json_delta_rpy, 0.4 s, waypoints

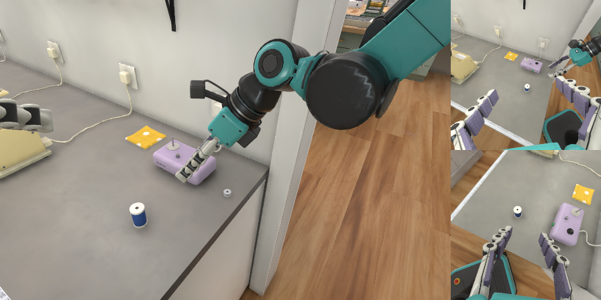R 485 223 913, 24 52 -82, 86 -51 -7, 61. L 367 442 1084, 73 -35 -58, -26 -94 24, 116. Camera 75 251 1246, 79 -18 -59, -20 -98 3

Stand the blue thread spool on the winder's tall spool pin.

{"right": {"position": {"x": 12.6, "y": 115.9, "z": -74.7}, "rotation": {"roll": -8.6, "pitch": 0.4, "yaw": 3.0}, "grip": 0.50}, "left": {"position": {"x": 0.1, "y": 0.1, "z": -0.2}, "rotation": {"roll": 0.0, "pitch": -0.1, "yaw": -0.1}}}
